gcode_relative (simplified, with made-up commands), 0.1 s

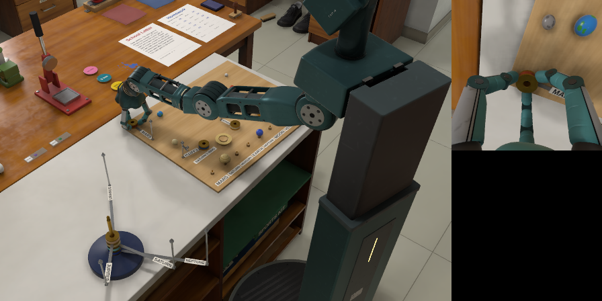R 701 240 27, 7 3 -100, -99 -8 -7, 30, tips 0 -23 151, 21 12 151, -20 12 151. Base. Camera -575 757 1167, 59 -42 -69, -57 -82 2

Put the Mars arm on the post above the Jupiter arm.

G91 G1 X0.0 Y0.0 Z1.6 A0.0 B0.0 C0.0 S15.8
